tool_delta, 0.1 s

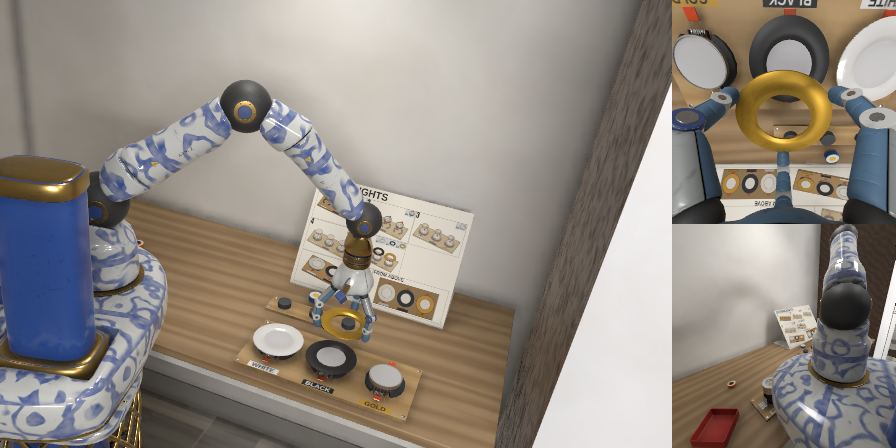R 126 800 1110, -1 100 0, -66 -1 75, 109, tips 0 -63 147, 55 30 147, -54 30 147. Base. Camera 899, 6 45 89, 99 -13 0

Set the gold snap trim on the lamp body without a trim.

R495445501501499500485t500507500i491495501m509495501 B500500500
